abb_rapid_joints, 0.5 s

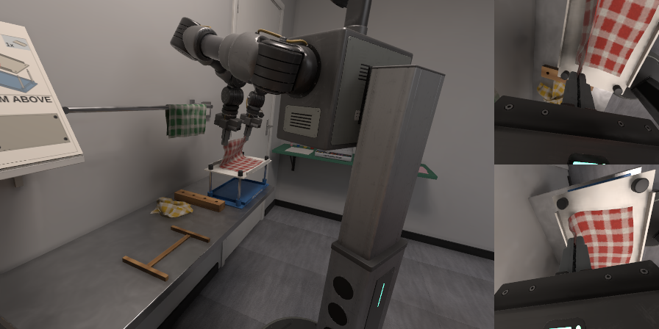R joints 104 8 -125 71 -52 18 40, 656 -104 262, 14 12 -98, -86 -48 -18, 2. L joints 106 12 -116 104 -65 -2 119, 538 101 274, 22 0 -98, -86 -48 -19, 2. Torso joints 867. Base. Camera -382 667 487, 76 -58 -28, -59 -81 7
T_ROB_R: MoveAbsJ [103.8,7.7,-125.3,71.5,-51.6,18.3,39.9], vmax, fine, tool0;
T_ROB_R: g_MoveTo 2.0;
T_ROB_L: MoveAbsJ [106.3,12.2,-115.5,104.4,-64.9,-2.4,119.4], vmax, fine, tool0;
T_ROB_L: g_MoveTo 1.9;
Set_torso [867.1];
Set_base [0.0,0.0,0.0];

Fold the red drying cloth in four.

T_ROB_R: MoveAbsJ [102.8,15.3,-123.4,85.6,-47.2,5.3,43.5], vmax, fine, tool0;
T_ROB_R: g_MoveTo 3.0;
T_ROB_L: MoveAbsJ [105.4,7.1,-117.3,110.5,-67.0,-10.6,129.6], vmax, fine, tool0;
T_ROB_L: g_MoveTo 2.9;
